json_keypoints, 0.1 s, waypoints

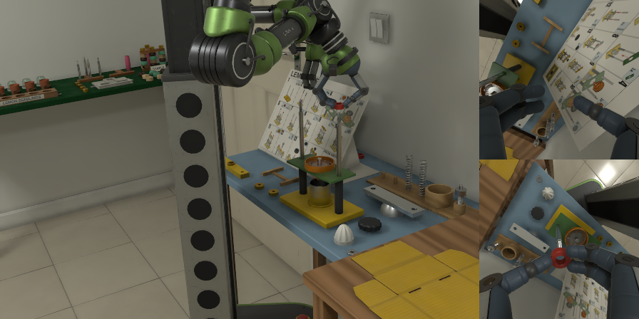R 244 -87 309, -2 3 -100, -96 28 3, 17, tips 0 -17 129, 12 17 130, -12 17 131. L 219 207 282, 0 0 -100, 50 86 0, 36, tips 0 27 130, 12 -26 130, -12 -26 130. Base. Camera 59 -1466 732, -5 93 -37, 100 2 -7
{"right": {"points": [246.1, -91.4, 428.7, 261.2, -92.3, 308.3, 225.9, -82.2, 309.4], "thumb": [0.0, -16.9, 129.3], "index": [11.5, 16.8, 130.0], "middle": [-11.5, 16.9, 130.6]}, "left": {"points": [219.2, 207.4, 401.5, 232.9, 231.2, 281.4, 204.8, 182.9, 281.6], "thumb": [0.0, 27.0, 129.6], "index": [11.5, -26.0, 130.2], "middle": [-11.5, -26.0, 130.4]}, "base": [0.0, 0.0, 0.000]}

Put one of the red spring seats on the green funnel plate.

{"right": {"points": [245.3, -90.0, 409.2, 254.5, -90.2, 289.0, 232.7, -84.0, 289.5], "thumb": [0.0, -12.7, 127.6], "index": [11.5, 13.8, 129.0], "middle": [-11.5, 12.6, 128.1]}, "left": {"points": [219.5, 207.0, 400.8, 233.3, 230.6, 280.7, 204.8, 182.5, 281.0], "thumb": [0.0, 27.5, 128.9], "index": [11.5, -26.4, 129.3], "middle": [-11.5, -25.3, 130.6]}, "base": [-0.1, -0.1, 0.000]}
